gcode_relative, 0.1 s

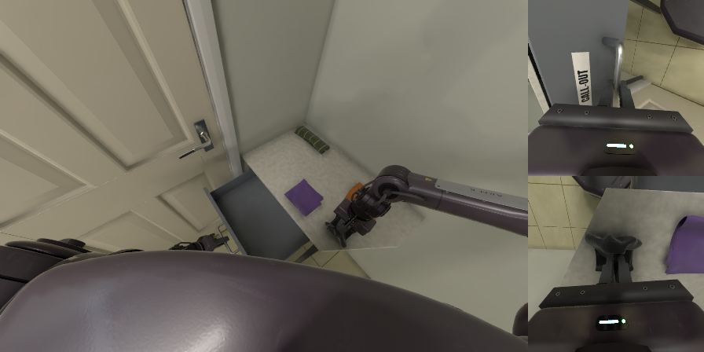R 359 -244 846, 0 0 -100, 62 78 0, 9. L 274 208 682, 52 -52 -68, -48 48 -73, 12. Base. Head 9 57. Camera 123 10 1487, 53 8 -84, 15 -99 0

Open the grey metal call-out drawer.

T1 G91 G1 X-0.8 Y0.3 Z-3.1 A0.0 B0.0 C0.0 S5.3
T2 G91 G1 X0.0 Y0.0 Z0.0 A0.0 B0.0 C0.0 S0.4
